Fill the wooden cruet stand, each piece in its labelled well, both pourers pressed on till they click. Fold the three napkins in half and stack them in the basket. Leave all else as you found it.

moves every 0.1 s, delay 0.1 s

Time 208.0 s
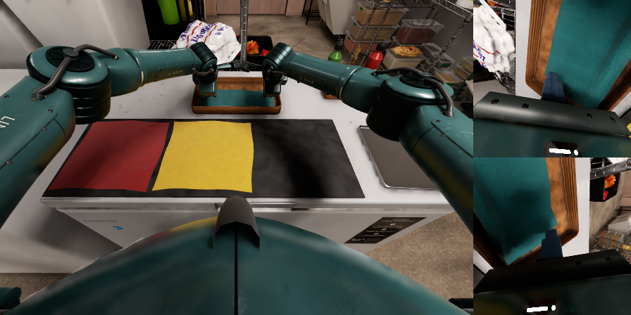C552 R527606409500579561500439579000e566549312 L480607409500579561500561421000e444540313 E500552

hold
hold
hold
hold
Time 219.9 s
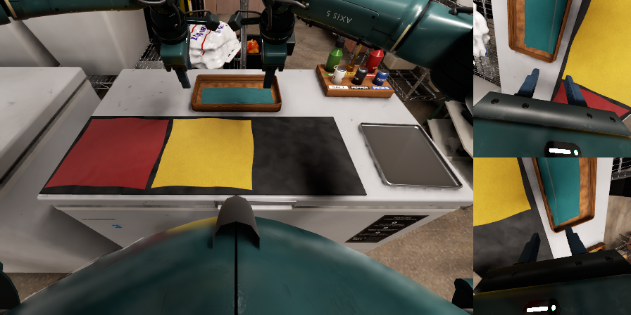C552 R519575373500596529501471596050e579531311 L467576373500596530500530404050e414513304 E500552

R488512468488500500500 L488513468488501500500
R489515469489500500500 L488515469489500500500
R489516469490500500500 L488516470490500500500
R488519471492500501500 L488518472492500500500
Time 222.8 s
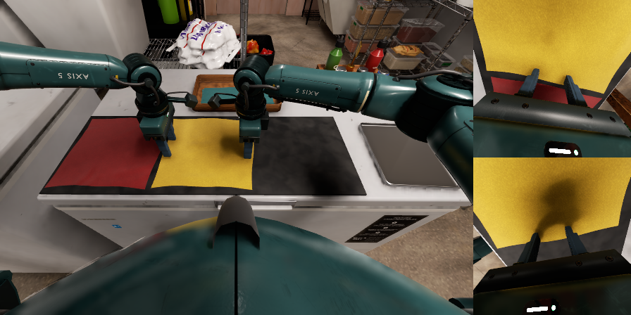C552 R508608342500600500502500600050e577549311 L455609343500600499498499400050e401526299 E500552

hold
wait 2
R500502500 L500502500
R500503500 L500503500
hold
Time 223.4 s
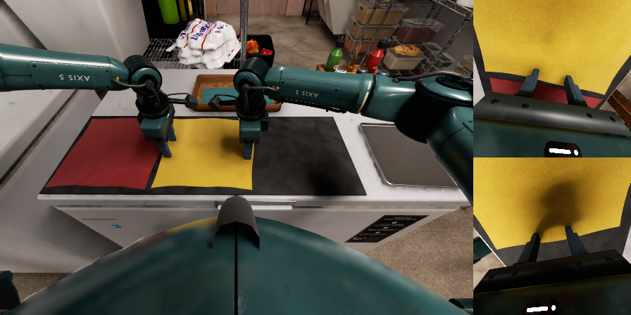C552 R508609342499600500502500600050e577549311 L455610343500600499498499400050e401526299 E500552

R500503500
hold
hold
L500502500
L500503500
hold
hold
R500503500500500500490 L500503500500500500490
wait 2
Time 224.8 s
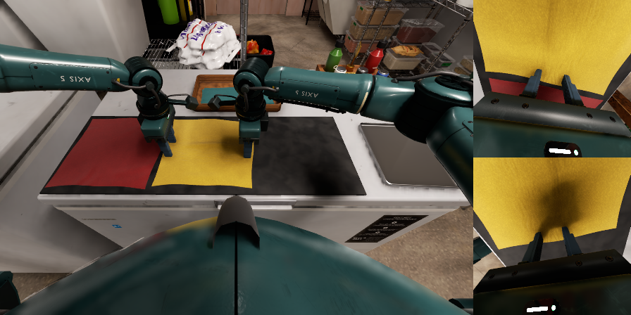C552 R508609342500600500502500600039e577549311 L455610343500600500498500400039e401526300 E500552

hold
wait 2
L500503500499500500500
L500503500498500500500
hold
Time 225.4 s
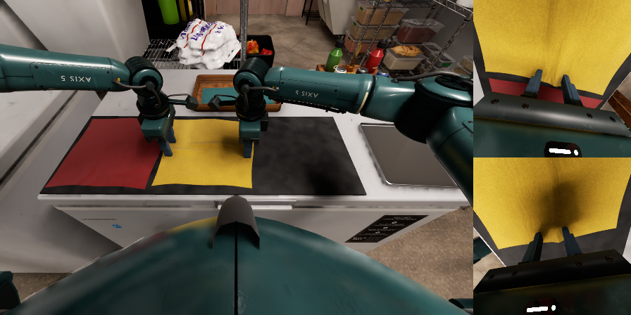C552 R508609342500600500502500600039e577549311 L455610343500600499498499400038e401526300 E500552

hold
R500503501500500500490 L500503499499500500490
hold
hold
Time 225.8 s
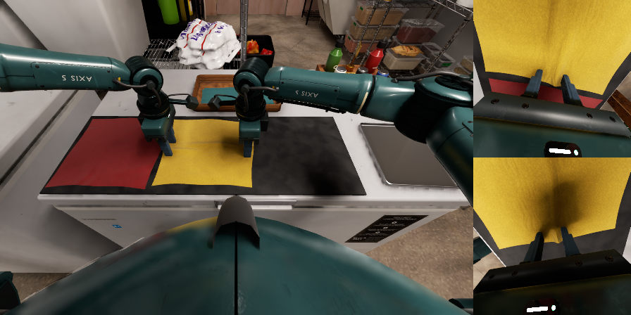C552 R508609342500600500502500600030e577549311 L455610343500600499498499400029e401526300 E500552

hold
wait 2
R500503500500500500490 L500503499499500500490
hold
hold
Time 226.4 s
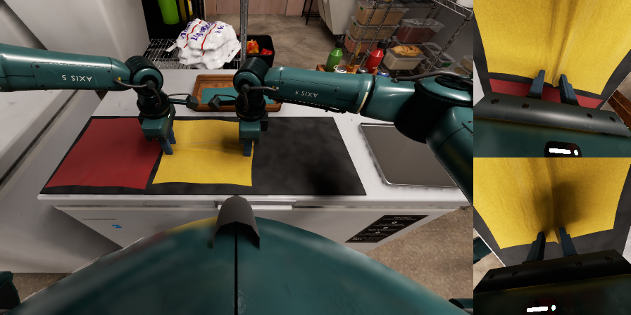C552 R508609342499600500502500600021e577549311 L455610343500600499498499400022e401526300 E500552

hold
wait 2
R501503500500500500490 L499503499499500500492
R501503500500500500490
hold
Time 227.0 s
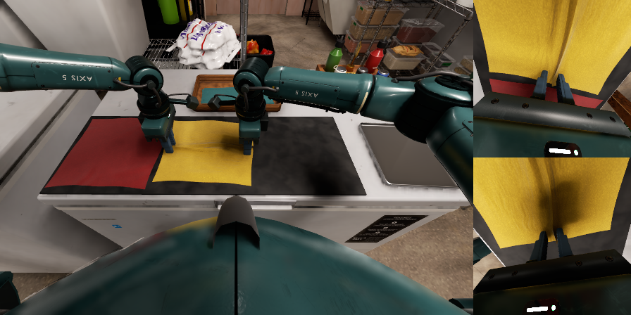C552 R508609342499600501502499600011e577549311 L455610343500600499498499400012e401526300 E500552

hold
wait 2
R500503499499500499495 L500503498499500500494
R500503499499500499495 L500503498499500500494
L499503498499500500494
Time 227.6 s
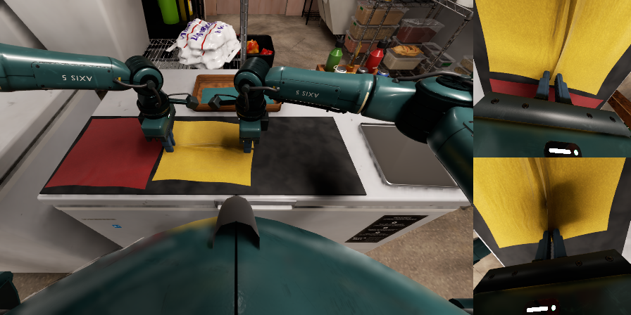C552 R508609342499600500502500600003e577549311 L455610343500600499498499400008e401526300 E500552

L499503500
hold
hold
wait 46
L499503501500500500540
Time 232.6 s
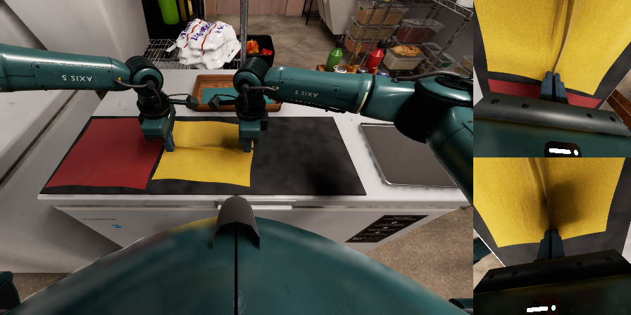C552 R508609342500600500502500600003e577549311 L455610343500600498498498400003e401526300 E500552

L499503501500500500540
L499503501500500500539
R500503499500500500495
hold
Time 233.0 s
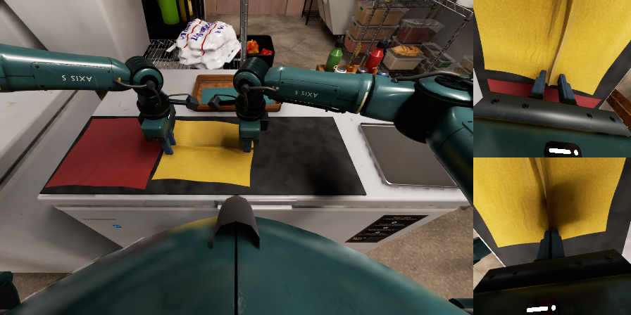C552 R508609342499600501502499600002e577549311 L455610343500600498498498400033e401526300 E500552

hold
hold
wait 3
L499499502500500500488
L499496502
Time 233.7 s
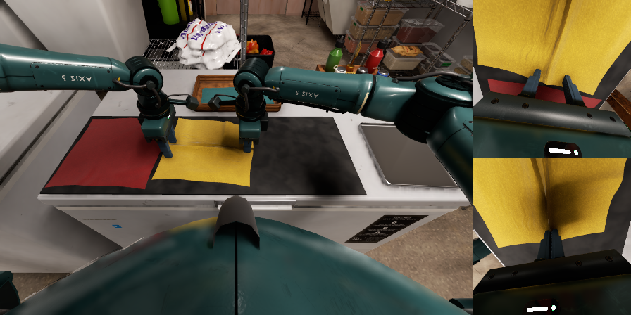C552 R508609342499600501502499600002e577549311 L455610343500600498498498400044e401526300 E500552

L500493505500501500500
L501492508500503500500
L501494512500504500500
L502498515500505500500
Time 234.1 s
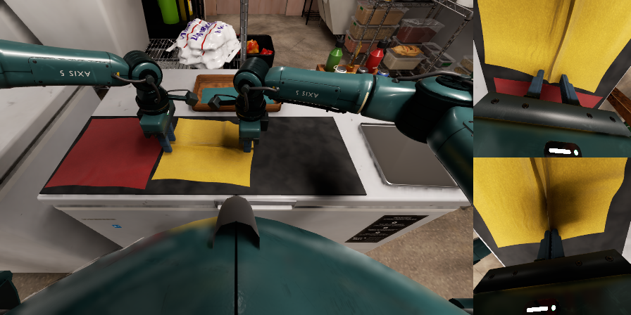C552 R508609342499600501502499600002e577549311 L455607345500600498495498400032e402525300 E500552

L502503514500504500500
L501506511500504500500
L500507506
L500507502
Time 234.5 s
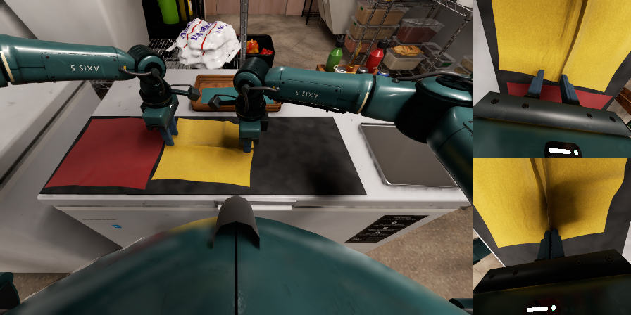C552 R508609342499600501502499600002e577549311 L456608350500600498489498401032e405527302 E500552

L499509500
L498510499
hold
hold
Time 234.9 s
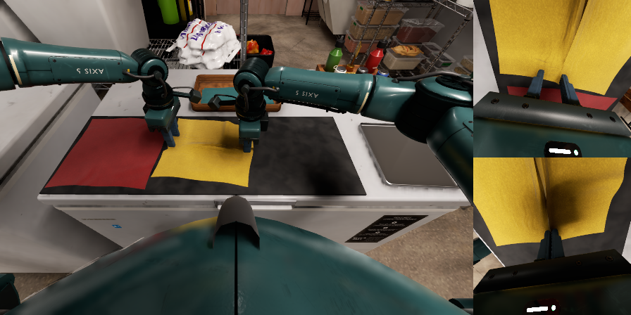C552 R508609342499600501502499600002e577549311 L456610351500600498489498401032e405528303 E500552

L499503500500500500490
L499503500500500500490
L499503500500500500490
L499503501500500500495
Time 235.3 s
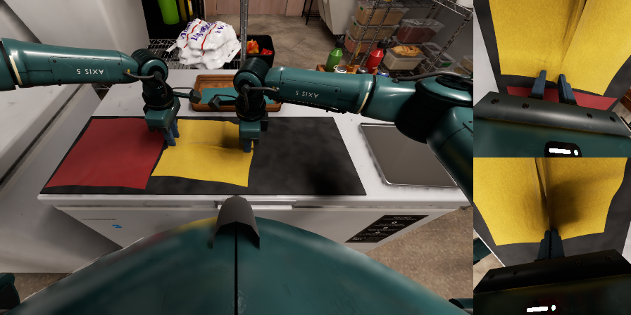C552 R508609342499600501502499600002e577549311 L456610350500600498488498401023e405528303 E500552

hold
hold
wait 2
L499503501501499500490
L499503501501499500490
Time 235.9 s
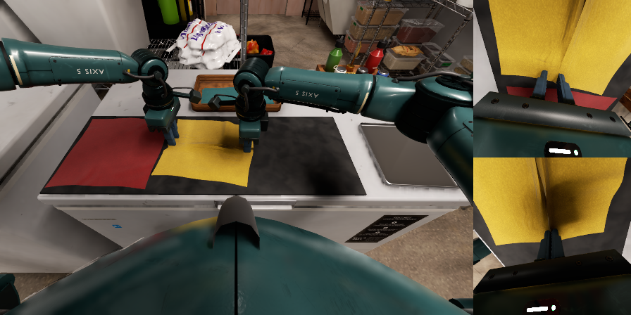C552 R508609342499600501502499600002e577549311 L456610350500600498489498401016e405528303 E500552

L499503502501500500494
L499503502501500500495
hold
hold
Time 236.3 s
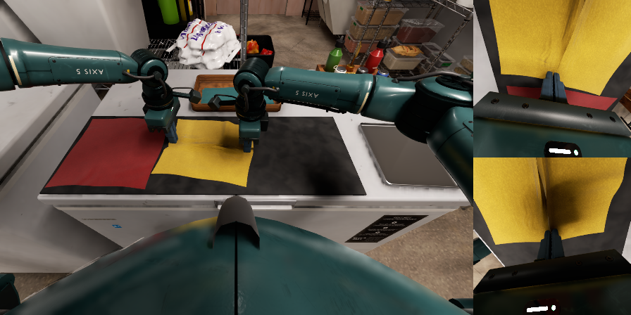C552 R508609342499600501502499600002e577549311 L456610350500600498489498401002e405528303 E500552

hold
L500503501500500500500
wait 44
R500499499 L499499501
R500494499499500499500 L499494501
